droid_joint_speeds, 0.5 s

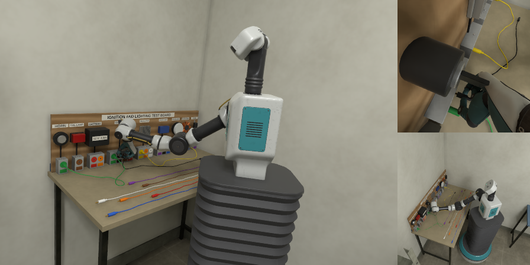R joints 48 8 52 -13 -92 135, 618 -384 42, 52 9 -85, -59 -68 -43, 0, tips 17 36 105, 18 57 108, 6 45 63, -10 43 56, -22 42 51. Torso joints 339. Base. Camera 151 955 555, 3 -97 -22, -99 -6 12

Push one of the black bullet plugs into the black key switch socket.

[0.16, 0.01, -0.28, 0.02, 0.07, 0.08, 1.00, 0.000, 0.000, 0.000, 0.000, 0.000, 0.000, 0.000, 0.000, 0.000, 0.000, 0.000, 0.000, 0.000, 0.000, 0.000, 0.000, 0.000, 0.000, 0.000]
